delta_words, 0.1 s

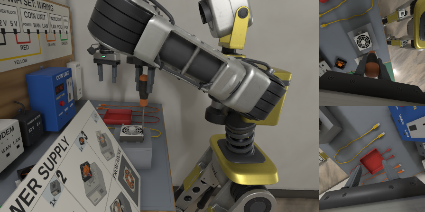R -227 214 914, 0 100 0, -94 0 33, 59. L -38 165 618, -1 100 -1, 87 0 -49, 29. Base. Camera 447, 2 34 94, 100 -6 0

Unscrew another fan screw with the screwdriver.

R up 1 L left 1 up 1 away 1 cw 31 close 29 B500500500
